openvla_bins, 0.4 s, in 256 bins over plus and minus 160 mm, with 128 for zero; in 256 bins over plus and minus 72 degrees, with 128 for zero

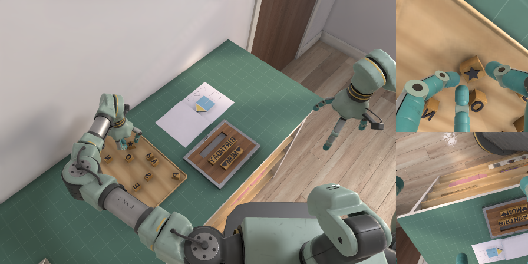R 414 -17 894, -1 54 84, -100 -2 0, 142, tips 0 -82 147, 71 41 147, -71 41 147. L -284 44 1163, -1 54 84, 94 -29 19, 26, tips 0 40 147, 10 -6 147, -10 -6 147. Base. Camera 1046, 1 -54 -84

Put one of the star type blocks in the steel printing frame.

128 128 128 128 128 128 255 128 128 128 128 128 128 128 128 128 128 131 134 128 128 128 47 128 128 128 128 128 128 128 128 128 128 128 128
